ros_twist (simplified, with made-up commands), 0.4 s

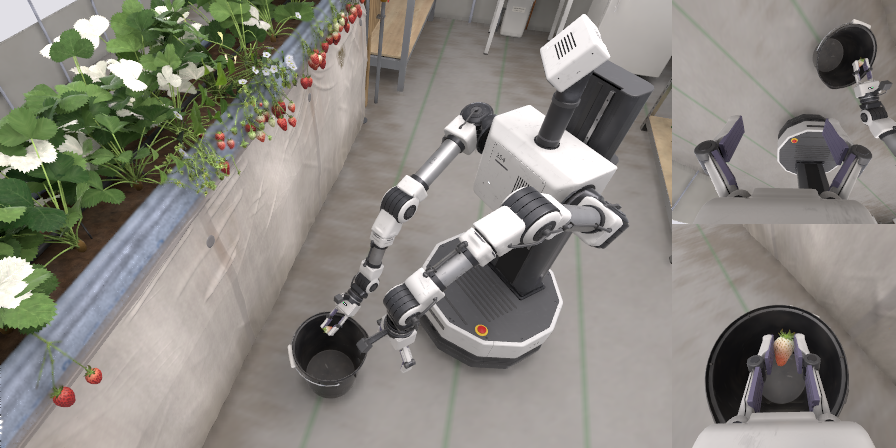R 711 -66 354, 80 21 -56, 26 -97 2, 25. L 680 248 745, 0 0 -100, 0 -100 0, 96. Camera 1018 608 1752, -30 -59 -75, -89 45 0

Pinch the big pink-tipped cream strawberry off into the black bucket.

right_twist: {linear: {x: 0.016, y: 0.035, z: -0.014}, angular: {x: 0.00, y: 0.03, z: 0.05}}
right_gripper: {position: 0.023}
left_twist: {linear: {x: 0.000, y: 0.000, z: 0.000}, angular: {x: 0.00, y: 0.00, z: 0.00}}
left_gripper: {position: 0.096}
